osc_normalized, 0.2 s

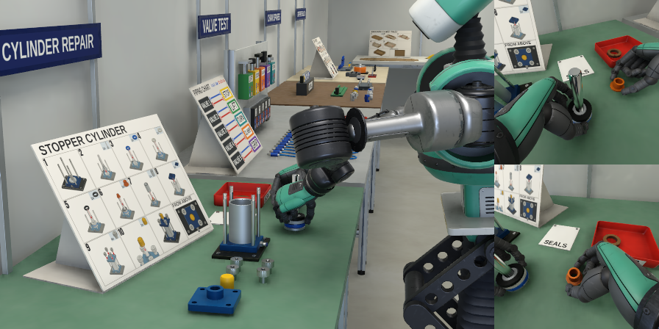R 440 -198 17, 1 61 -79, 100 -1 0, 21, tips 15 21 124, 15 72 126, 6 43 74, -10 40 66, -21 39 60. L 403 -74 24, 0 -51 -86, -100 0 0, 28, tips 15 -17 124, 15 -76 125, 7 -45 63, -11 -43 56, -22 -42 51. Base. Camera 178 1563 525, 20 -96 -22, -98 -20 0

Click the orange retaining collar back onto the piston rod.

[0.000, 0.000, 0.000, 0.000, 0.000, 0.000, 0.88, 0.000, 0.059, 0.000, 0.006, -0.053, 0.000, 0.000, 0.000, 0.000, 0.000, 0.000, 0.000, 0.000, 0.000, 0.000, 0.000, 0.000, 0.000, 0.000, 0.000, 0.000, 0.44, 0.000, 0.063, 0.006, -0.006, -0.057, 0.006, 0.000, 0.000, 0.000, 0.000, 0.000, 0.000, 0.000, 0.000, 0.000, 0.000, 0.000, 0.000]
